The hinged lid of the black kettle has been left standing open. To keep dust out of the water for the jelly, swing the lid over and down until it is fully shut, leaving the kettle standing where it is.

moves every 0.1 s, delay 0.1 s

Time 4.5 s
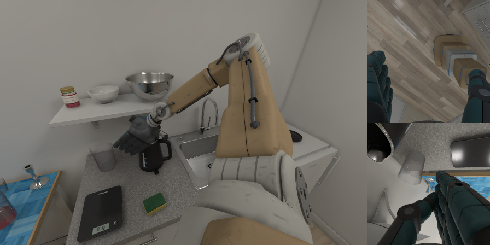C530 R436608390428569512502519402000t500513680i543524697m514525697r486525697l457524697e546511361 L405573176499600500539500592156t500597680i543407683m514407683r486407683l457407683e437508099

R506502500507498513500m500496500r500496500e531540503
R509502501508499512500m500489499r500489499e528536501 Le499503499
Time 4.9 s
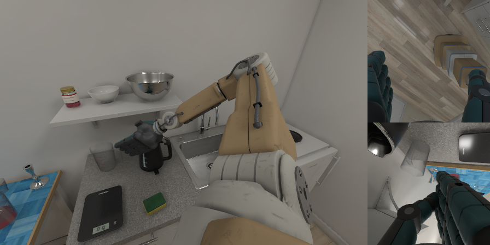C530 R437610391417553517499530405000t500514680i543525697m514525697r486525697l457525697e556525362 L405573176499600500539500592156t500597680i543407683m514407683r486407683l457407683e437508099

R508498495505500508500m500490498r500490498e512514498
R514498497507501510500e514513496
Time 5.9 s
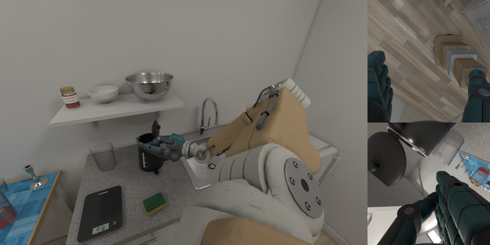C530 R465610392411513543471558424000t500514680i543526697m514526697r486526697l457525697e577540352 L405573176499600500539500592156t500597680i543407683m514407683r486407683l457407683e437508099

R536494520514511505500
R531494525514511505500
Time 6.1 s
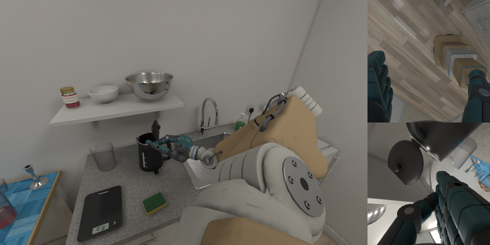C530 R474609396415504552463565433000t500514680i543526697m514526697r486526697l457525697e583545348 L404573176499600500539500592156t500597680i543407683m514407683r486407683l457407683e437508099

R527494528513511504500
R520495524511510503500
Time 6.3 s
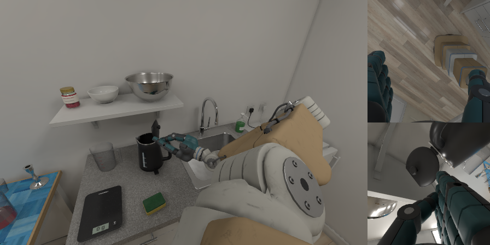C530 R480608402419496558456570444000t500514680i543525697m514525697r486525697l457525697e587551344 L404573176499600500539500592156t500597680i543407683m514407683r486407683l457407683e437508099

R513496518508507503500
R506497509504504502500
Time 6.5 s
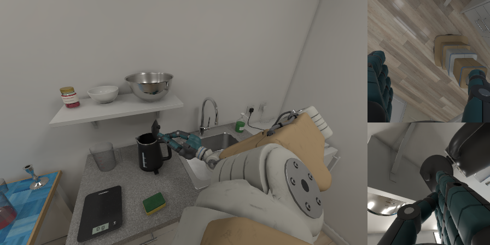C530 R485607407423489563451573453000t500514680i543525697m514525697r486525697l457525697e589556341 L404573176499600500539500592156t500597680i543407683m514407683r486407683l457407683e437508099

hold
hold
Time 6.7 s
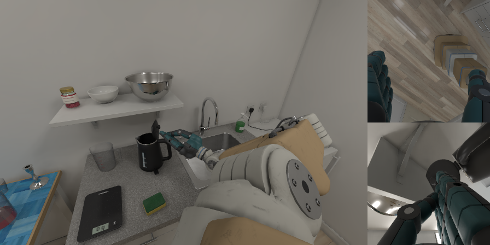C530 R487607410426485565448574457000t500514680i543525697m514525697r486525697l457525697e589560340 L404573175499600500539500592156t500597680i543407683m514407683r486407683l457407683e437508099

hold
hold
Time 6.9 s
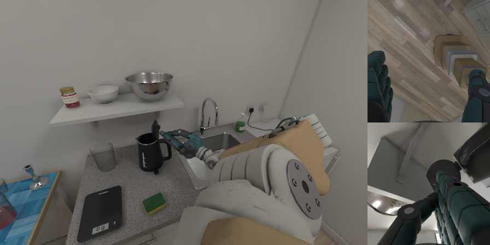C530 R487606410426485565448574458000t500514680i543525697m514525697r486525697l457525697e589560340 L404573175499600500539500592156t500597680i543407683m514407683r486407683l457407683e437508099

hold
R501497498
Rm500491499r500491499
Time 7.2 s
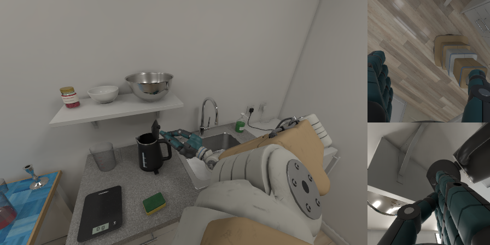C530 R487606410426485566448574457000t500514680i543525697m514525697r486525697l457525697e589560340 L404573176499600500539500592156t500597680i543407683m514407683r486407683l457407683e437508099

R501497498
R501497498
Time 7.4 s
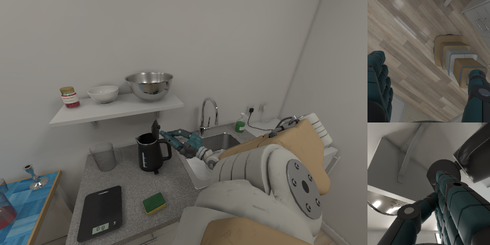C530 R487606410426486566448574457000t500514680i543525697m514525697r486525697l457525697e589559340 L404573176499600500539500592156t500597680i543407683m514407683r486407683l457407683e437508099

hold
hold
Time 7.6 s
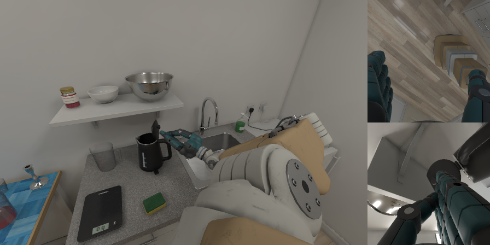C530 R487606410426485566448574457000t500514680i543525697m514526697r486526697l457525697e589559340 L404573176499600500539500592156t500597680i543407683m514407683r486407683l457407683e437508099

R491498503
R481499508
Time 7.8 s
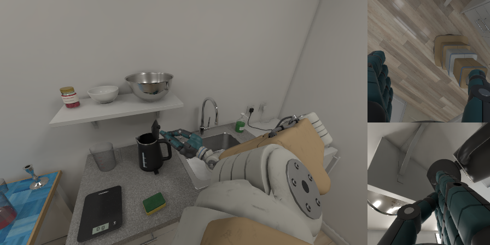C530 R487606410426486566448574457000t500514680i543525697m514526697r486526697l457525697e589560340 L404573176499600500539500592156t500597680i543407683m514407683r486407683l457407683e437508099

R475499510
R473498508501500499500
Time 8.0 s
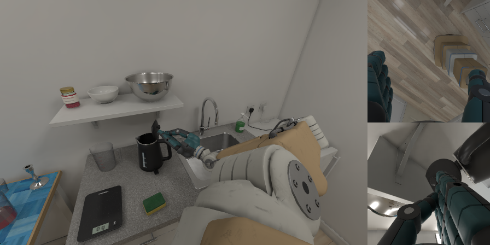C530 R483606412426485565448574458000t500514680i543525697m514526697r486526697l457525697e588563341 L404573176499600500539500592156t500597680i543407683m514407683r486407683l457407683e437508099

R471495504502500494500
R471494501504501489500
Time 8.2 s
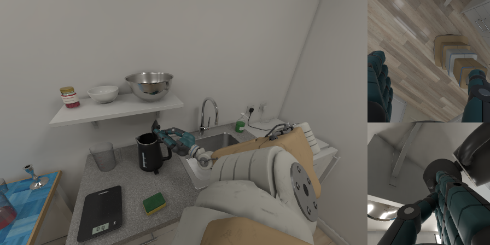C530 R477606414426485565448574458000t500514680i543525697m514526697r486526697l457525697e585568341 L404573175499600500539500592156t500597680i543407683m514407683r486407683l457407683e437507099

R471495499505501486500
R472499499505501484500
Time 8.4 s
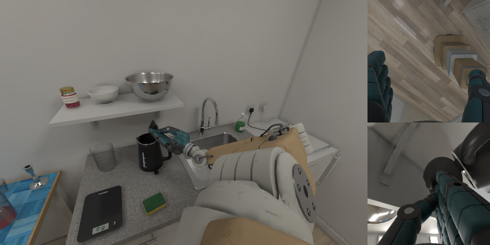C530 R471606415425489566453579461000t500514680i543525697m514526697r486526697l457525697e583568343 L404573175499600500539501592156t500597680i543407683m514407683r486407683l457407683e437508099

R474503500505501483500
R477505499506500482500
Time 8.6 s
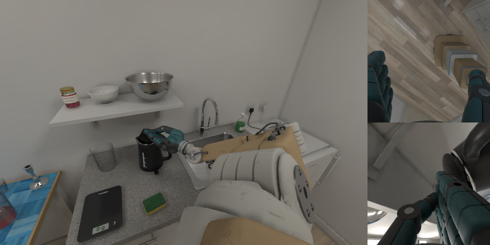C530 R464606415425495566463586464000t500514680i543525697m514526697r486526697l457525697e580569346 L404573176499600500539501592156t500597680i543407683m514407683r486407683l457407683e437508099

R480506499506500482500
R483506499506500483500
